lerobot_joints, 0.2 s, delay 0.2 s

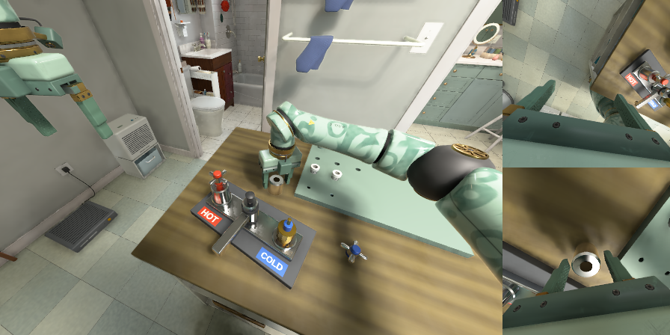R joints 95 14 -87 79 -132 111 10, 545 -43 40, 0 0 -100, 33 -94 0, 64. L joints 150 64 -115 103 164 -134 87, 436 369 273, 0 0 -100, 0 -100 0, 110. Torso joints 261. Base. Camera 181 7 441, 73 6 -69, 8 -100 0
{"right_j1.pos": 94.8, "right_j2.pos": 14.3, "right_j3.pos": -86.7, "right_j4.pos": 79.2, "right_j5.pos": -131.9, "right_j6.pos": 110.6, "right_j7.pos": 9.7, "right_grip.pos": 58, "left_j1.pos": 150.3, "left_j2.pos": 64.4, "left_j3.pos": -114.8, "left_j4.pos": 102.5, "left_j5.pos": 163.9, "left_j6.pos": -133.9, "left_j7.pos": 86.6, "left_grip.pos": 100, "t1.pos": 261.3, "forward.pos": 0.0, "left.pos": 0.0, "turn_left.pos": 0.0}

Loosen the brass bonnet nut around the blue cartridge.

{"right_j1.pos": 99.8, "right_j2.pos": 14.9, "right_j3.pos": -85.9, "right_j4.pos": 81.0, "right_j5.pos": -129.7, "right_j6.pos": 114.9, "right_j7.pos": 10.0, "right_grip.pos": 58, "left_j1.pos": 150.4, "left_j2.pos": 64.5, "left_j3.pos": -114.8, "left_j4.pos": 102.6, "left_j5.pos": 163.9, "left_j6.pos": -133.9, "left_j7.pos": 86.6, "left_grip.pos": 100, "t1.pos": 261.4, "forward.pos": -0.1, "left.pos": 0.0, "turn_left.pos": 0.0}
